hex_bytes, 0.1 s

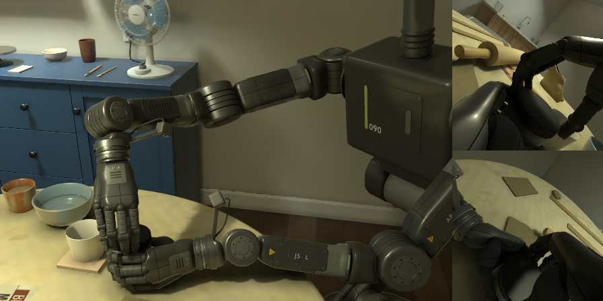R -180 494 728, 0 100 0, 25 0 -97, 72, tips 15 -1 125, 21 86 125, 4 86 125, -13 75 122, -28 90 109. L -196 536 738, -86 18 47, 49 9 87, 54, tips 15 -9 124, 21 -78 125, 5 -78 125, -12 -79 121, -28 -80 109. Camera 586, 0 41 91, 100 0 0

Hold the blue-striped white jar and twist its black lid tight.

8008008008008008006AA8078B87F97FF7BD7F97FF7D27FA7FF840800800800800800800800800800800991800800800800800800800800800800800800800800800
